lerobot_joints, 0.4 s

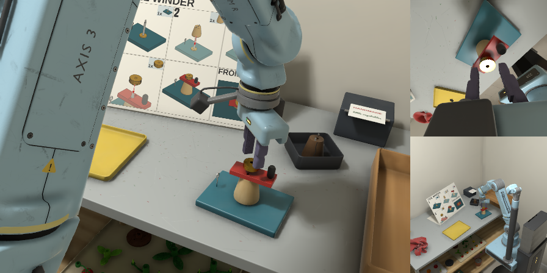R joints 1 25 -13 109 -7 54 17, 515 -86 931, 0 0 -100, -76 -65 0, 33. Torso joints 453. Base. Camera -37 -213 1287, 80 30 -52, 40 -92 7
{"j1.pos": 1.0, "j2.pos": 24.5, "j3.pos": -12.6, "j4.pos": 109.4, "j5.pos": -7.3, "j6.pos": 54.4, "j7.pos": 17.5, "grip.pos": 46, "t1.pos": 452.8, "forward.pos": 0.0, "left.pos": 0.0, "turn_left.pos": 0.0}

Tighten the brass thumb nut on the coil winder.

{"j1.pos": 10.9, "j2.pos": 22.5, "j3.pos": 0.6, "j4.pos": 112.1, "j5.pos": -14.1, "j6.pos": 52.8, "j7.pos": -27.7, "grip.pos": 46, "t1.pos": 452.8, "forward.pos": 0.1, "left.pos": 0.2, "turn_left.pos": 0.0}
